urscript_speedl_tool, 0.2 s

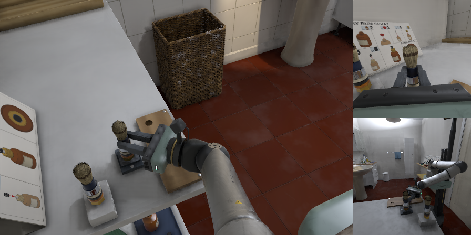R -162 548 448, -94 2 33, 33 1 94, 26. Camera 636, -5 73 69, 100 6 0

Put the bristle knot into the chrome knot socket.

speedl(in_tool([-0.024, 0.000, 0.000, 0.00, 0.00, 0.00]), a=5)
rq_move(255)
